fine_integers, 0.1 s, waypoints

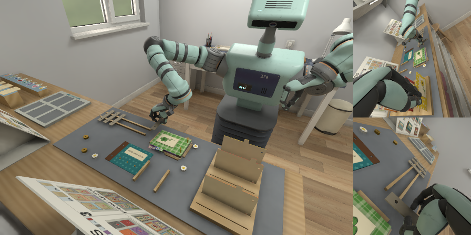R 476 -323 873, 0 0 -100, 1 -100 0, 7, tips 15 25 91, 15 53 92, 5 37 56. L 383 126 1053, 0 0 -100, -53 84 0, 0, tips 12 -34 104, 18 -42 105, 4 -41 105. Base. Camera 979 37 1345, -72 -38 -58, -48 88 2
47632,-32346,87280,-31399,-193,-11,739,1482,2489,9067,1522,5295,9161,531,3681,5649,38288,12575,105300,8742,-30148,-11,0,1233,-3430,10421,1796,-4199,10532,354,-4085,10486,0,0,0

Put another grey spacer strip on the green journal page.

48369,-29446,87991,-31413,-39,9,0,1526,2879,8927,1573,4933,9018,529,3676,5594,38366,12704,105209,8875,-30102,72,0,1331,-3792,10301,1759,-3846,10426,361,-4013,10449,-49,84,6
